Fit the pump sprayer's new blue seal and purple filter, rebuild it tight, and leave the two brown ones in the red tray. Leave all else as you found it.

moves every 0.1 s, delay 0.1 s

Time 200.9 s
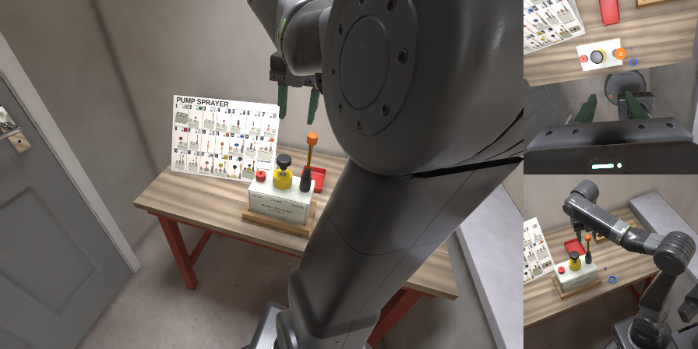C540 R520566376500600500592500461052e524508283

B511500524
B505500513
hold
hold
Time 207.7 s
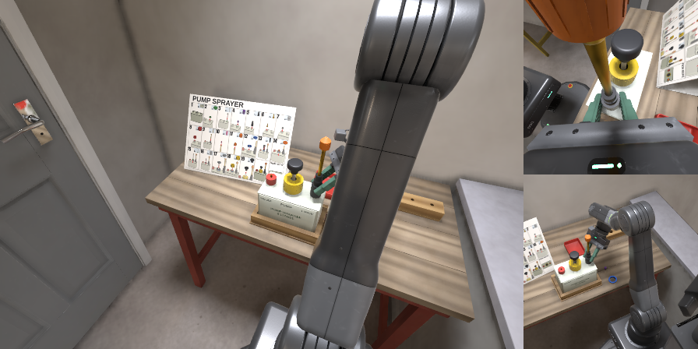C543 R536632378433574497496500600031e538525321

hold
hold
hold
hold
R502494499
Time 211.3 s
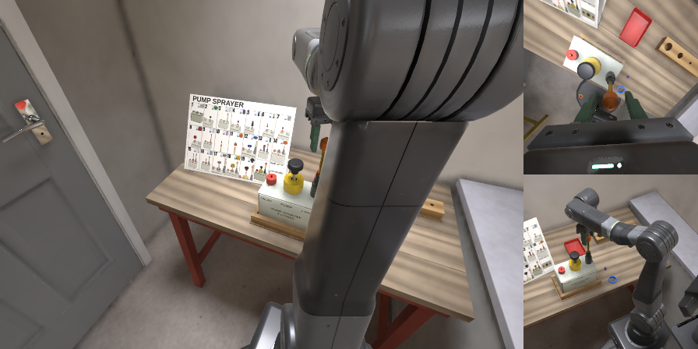C543 R538597379500600500598500521052e521515291

R500500500
R500501500500500501460
R500501500500500501460
R500500499500500500460
R500499499500500500460
R500499499500500500475
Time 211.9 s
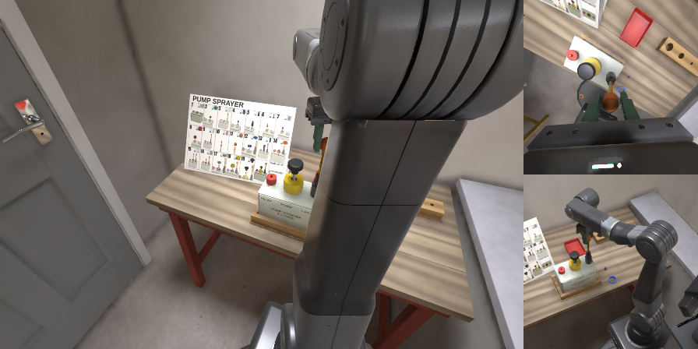C543 R538598379500600500598500521025e521515291

hold
R500499499500497500500
R500499500500479500500
R500499500500459500500
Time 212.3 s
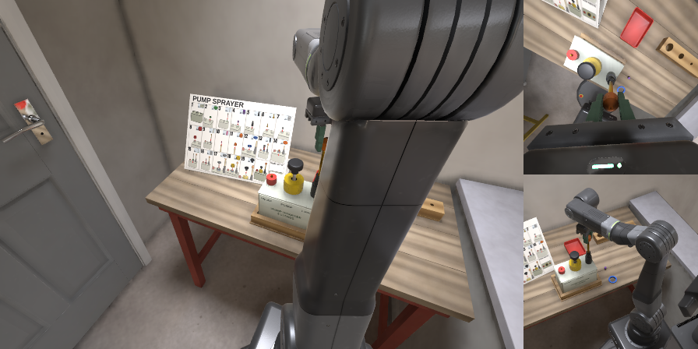C543 R538598379500600500597500523025e521515291

R500499499500450500500
R500499499501449500500
R500499499501450500500
R500499500500450500500
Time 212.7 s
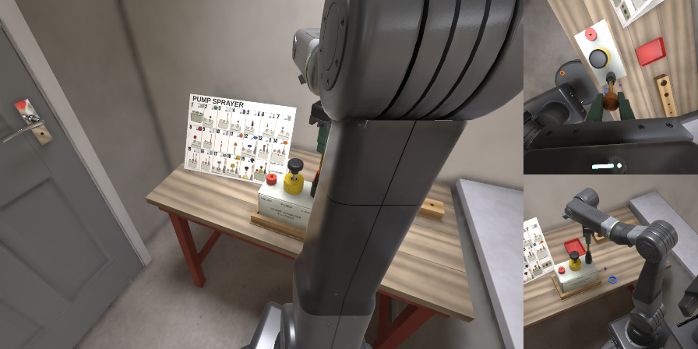C543 R538598379500600500560500580025e521515291

R500499500500449500500
R500499499501449500500
R500499499501449500500
R500499500500449500500
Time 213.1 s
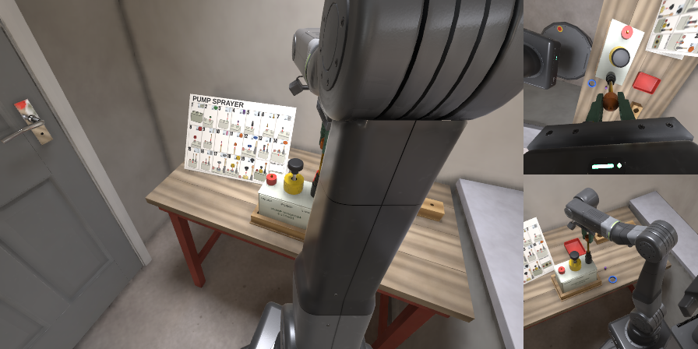C543 R538597379500600500487500599025e521515291

R500499500500449500500
R500499499500449501500
R500499499500449501500
R500499499500453500500
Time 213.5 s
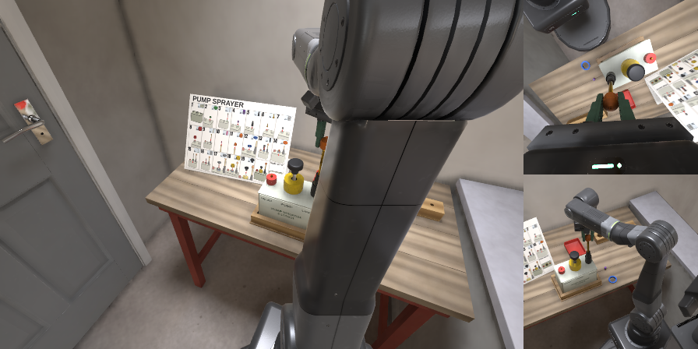C543 R538597379500600500421500561025e521515291

R500499499500471500500
hold
hold
hold
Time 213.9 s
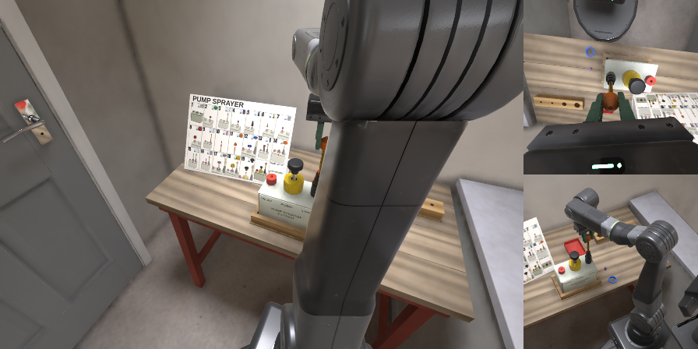C543 R538597379500600500402500521025e521515291

R500499500500500500518
hold
hold
R500499499
hold
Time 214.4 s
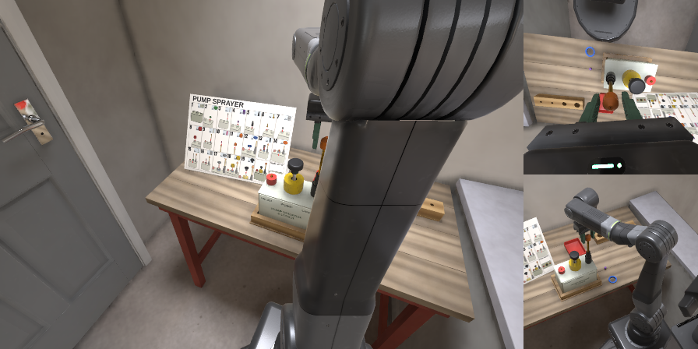C543 R538597379500600500402500521043e521515291

hold
R500500499500512500500
R500500499500534500500
R500500500500550500500
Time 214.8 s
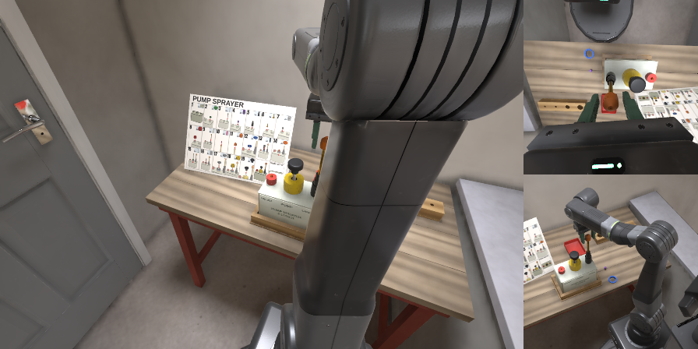C543 R538597379500600500406500535043e521515291

R500499500500554500500
R500499499500555500500
R500500499500555500500
R500500499500554500500
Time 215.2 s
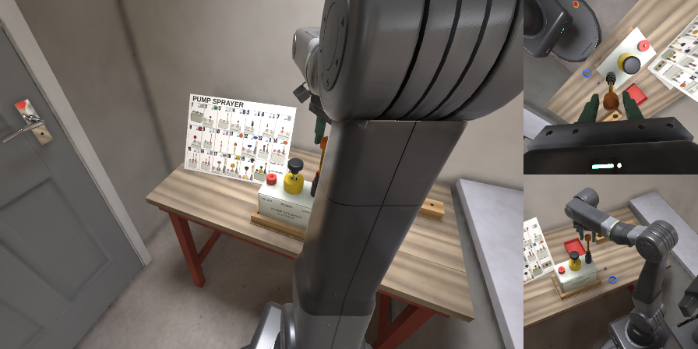C543 R538597379500600500462500593043e521515291

R500500500500554500500
R500499500500555500500
R500499499500555500500
R500500499500555500500
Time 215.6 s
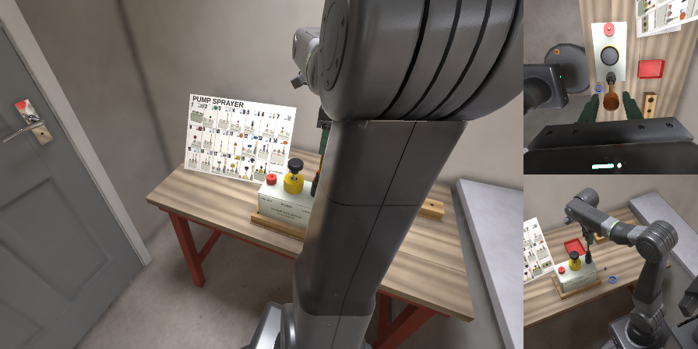C543 R538597379500600500544500590043e521515291

R500500499500554500500
R500500500499554500500
R500499500500555500500
R500500500500555500500
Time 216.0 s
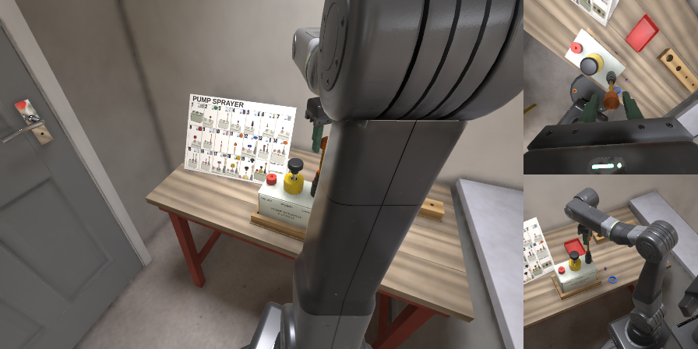C543 R538597379500600500596500528043e521515291

R500500499500554500500
R501500499500554500500
R500499499500555500500
R500499499500555500500
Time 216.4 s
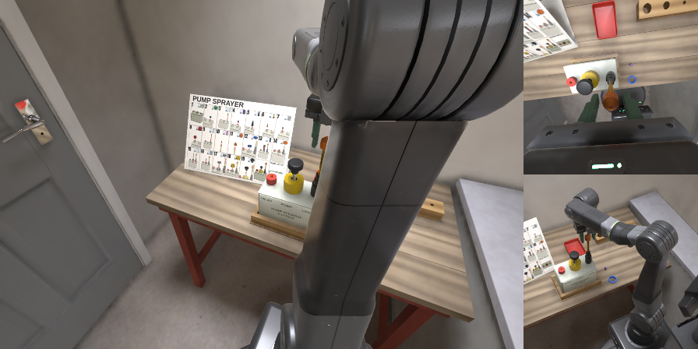C543 R538597379500600500585500447043e521515291

R500500500500554500500
R500500500500554500500
R500499499500555500500
R500499499500555500500
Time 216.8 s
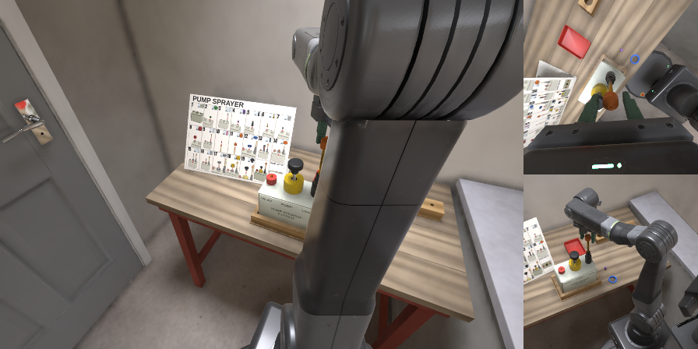C543 R538597379500600500518500402043e521515291

R500500499500555500500
R500500500500555500500
R500500500500554500500
R501500499500554500500
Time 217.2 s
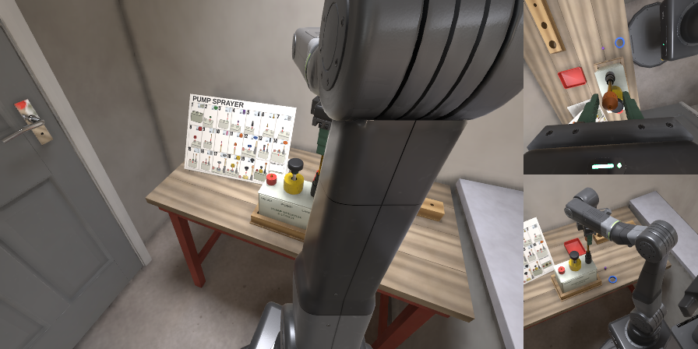C543 R538597379500600500439500421043e521515291

R501500499500555500500
R500499499500542500500
R500499500500520500500
hold
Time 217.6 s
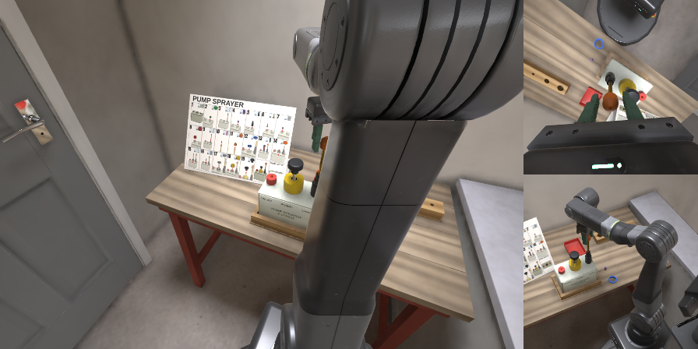C543 R538597379499600500403499478043e521515291

hold
R500500499500499499460
R500500499500499500460
R500499499500500500460
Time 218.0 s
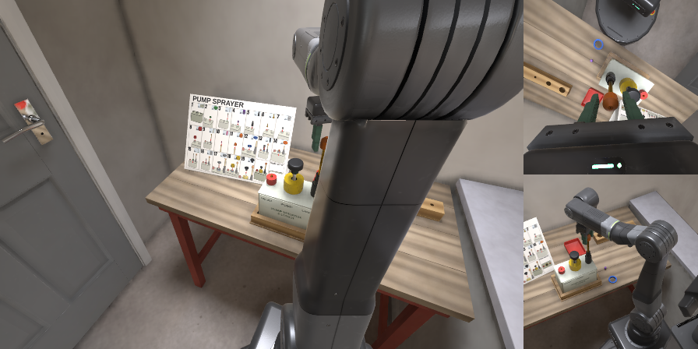C543 R538597379500600500402500479043e521515291

hold
hold
R500500500501500500475
hold
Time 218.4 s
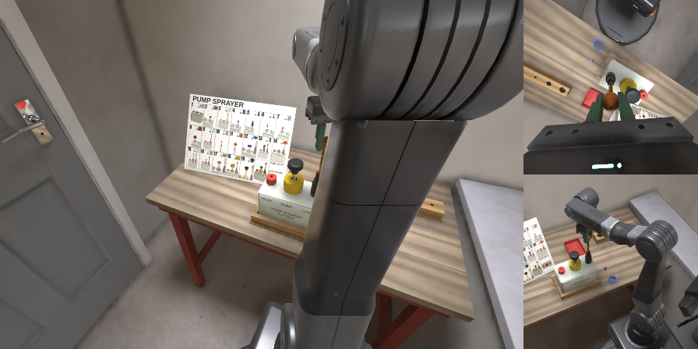C543 R538597379500600500402500479025e521515291

hold
R500500500500487500500
R500500500500465500500
R500500500500450500500
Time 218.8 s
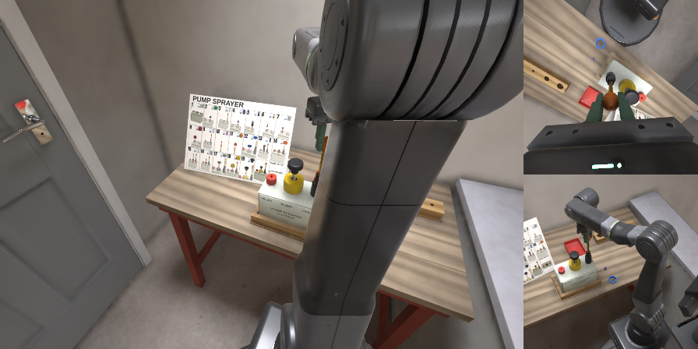C543 R538597379500600500407500464025e521515291

R499500499500446501500
R499500499500446501500
R500500499500446500500
R499500499500445501500
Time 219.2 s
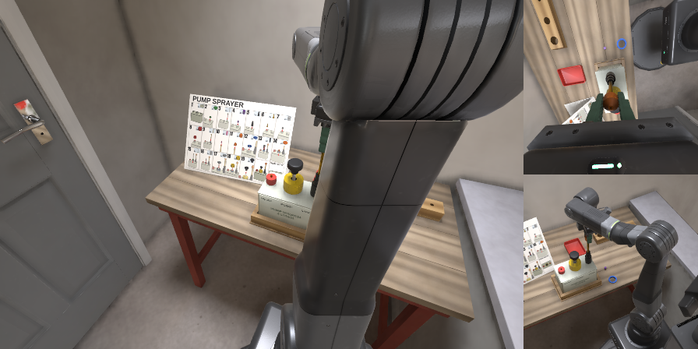C543 R538597379500600500462500407025e521515291

R499500499500445501500
R500500500500445501500
R500500500500445501500
R499500499500446501500
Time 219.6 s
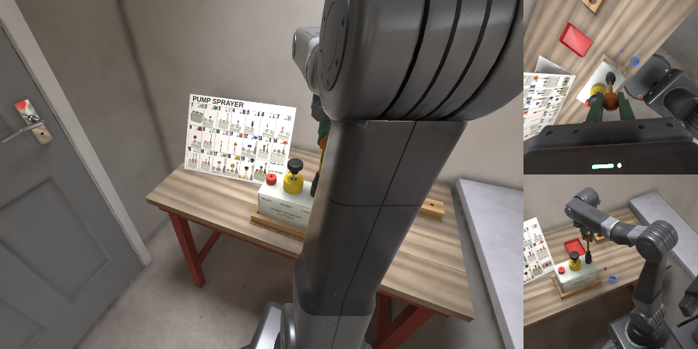C543 R538597379500600500544500410025e521515291

R499500499500446500500
R500500499500445500500
R500500499500445501500
R500500499500445501500
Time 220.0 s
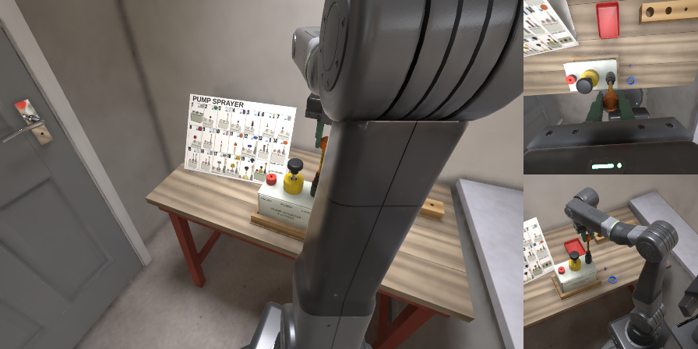C543 R538597379500600500596500472025e521515291

R500500499500445500500
R500500499500445500500
R500500499500446500500
R500500499500446500500
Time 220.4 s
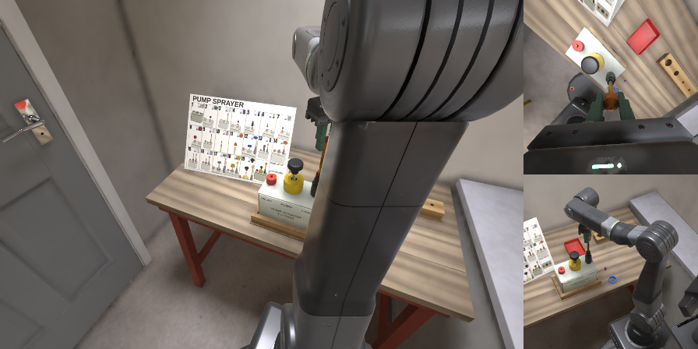C543 R538597379500600500585500553025e521515290

R500500499500445500500
R501500499500445500500
R501500499499445500500
R500500499500445500500
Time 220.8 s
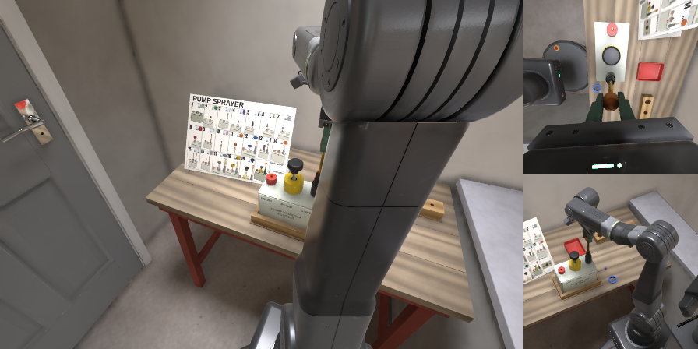C543 R538597379500600500517500598025e521515290

R500500499500446500500
R501500499500446500500
R501500500500445500500
R501500500500445500500
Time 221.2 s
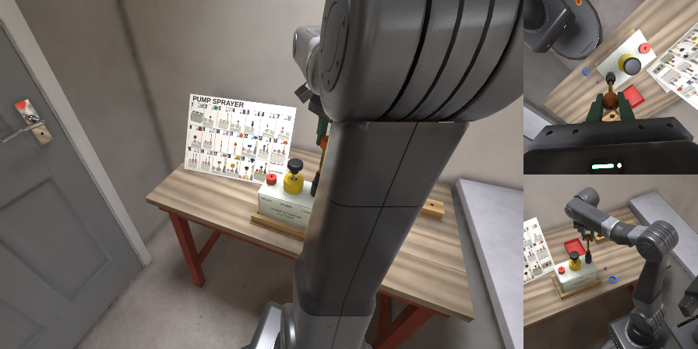C543 R538596379499600500439500579025e521515290

R500500500500445500500
R500500500500458500500
R500500499500480500500
hold
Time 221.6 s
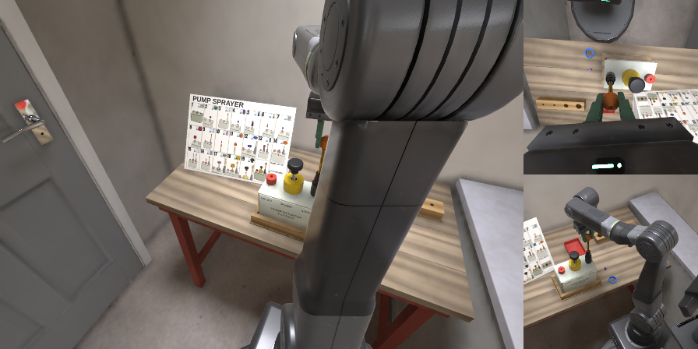C543 R538596379500600500402500522025e521515291

hold
R500500500
R500500500500500500518
hold
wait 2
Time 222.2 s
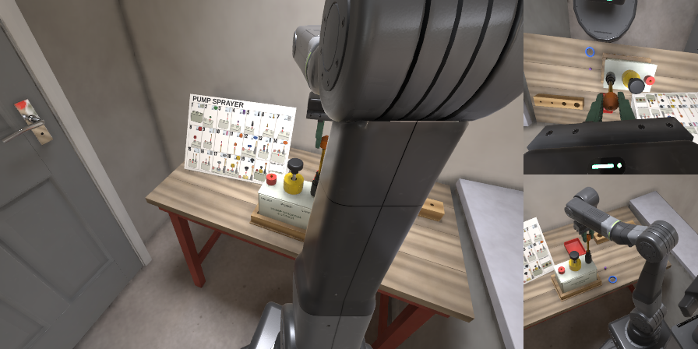C543 R538596379500600500402500521025e521515291

hold
hold
R501500499500504500500
R501500499500523500500
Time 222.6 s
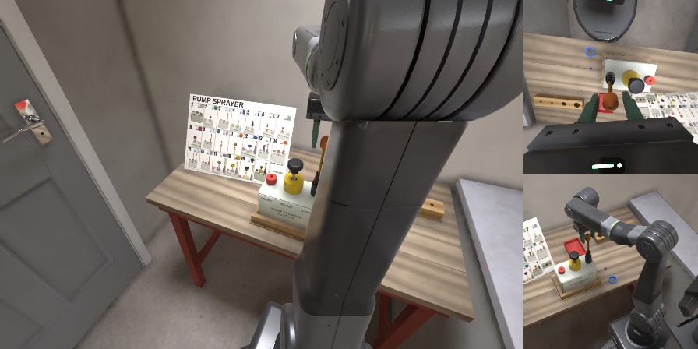C543 R538596379500600500402500521043e521515291

R500499499500544500500
R500499500500553500500
R500500500500554500500
R500500499500555500500
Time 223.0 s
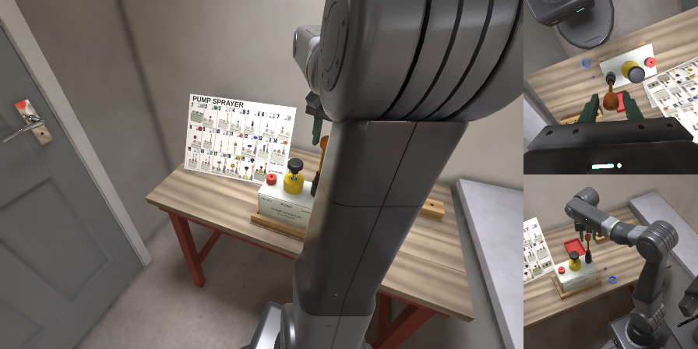C543 R538596379500600500428500569043e521515291

R500499499500555500500
R500499499500554500500
R500500500499554500500
R500500500499555500500
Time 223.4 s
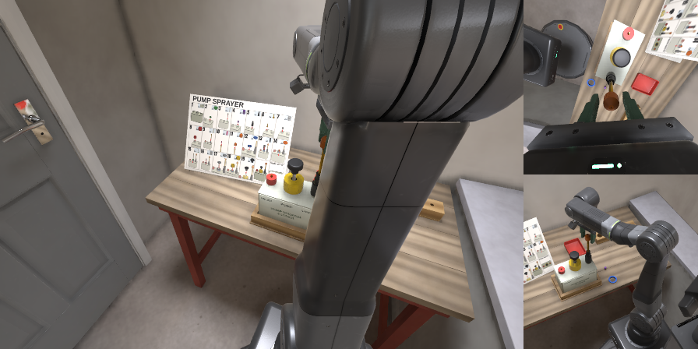C543 R538596379500600500503500600043e521515290

R500500500500555500500
R500500499500555500500
R500500499500554500500
R500499499500554500500
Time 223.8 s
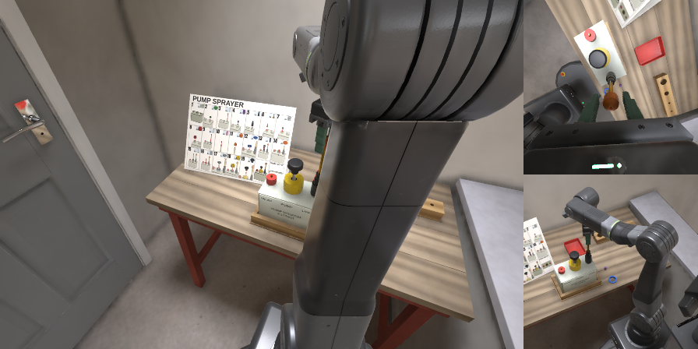C543 R538597379500600500577500564043e521515291

R500499499500555500500
R500500499500555500500
R500500500499554500500
R500499500500554500500
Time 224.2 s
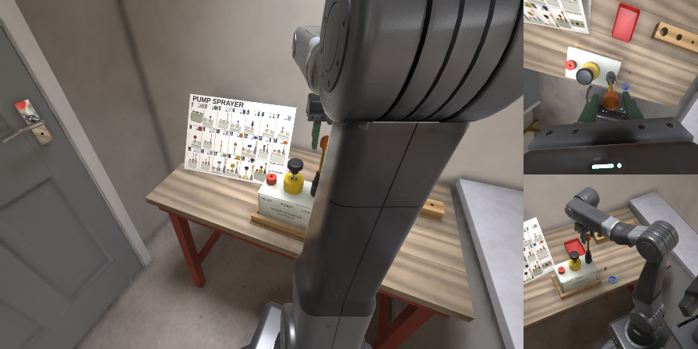C543 R538597379500600500599500486043e521515290

R500500500500555500500
R500500499500555500500
R501500499500555500500
R500499499500554500500
